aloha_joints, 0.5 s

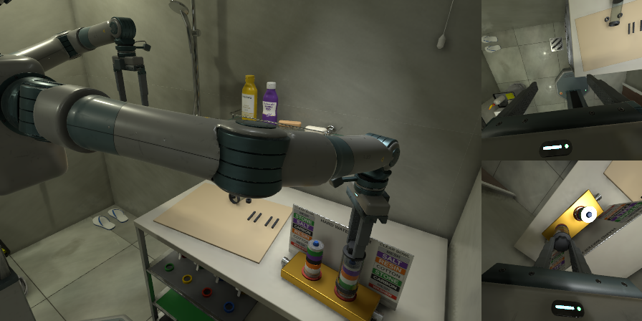R joints 74 84 -85 68 93 -79 -139, 457 -789 197, 0 0 -100, 84 54 0, 37. L joints 105 31 -81 116 -71 99 -93, 490 103 445, 0 0 -100, 0 -100 0, 128. Torso joints 825. Base. Camera -158 -860 678, 75 52 -41, 57 -82 1
[1.828, 0.545, -1.415, 2.025, -1.244, 1.728, -1.617, 1.00, 1.286, 1.464, -1.481, 1.182, 1.617, -1.379, -2.428, 0.29, 0.825, 0.000, 0.000, 0.000]

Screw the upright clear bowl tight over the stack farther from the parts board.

[1.828, 0.542, -1.415, 2.022, -1.244, 1.729, -1.617, 1.00, 1.259, 1.456, -1.490, 1.169, 1.628, -1.345, -2.434, 0.21, 0.825, 0.000, 0.000, 0.000]
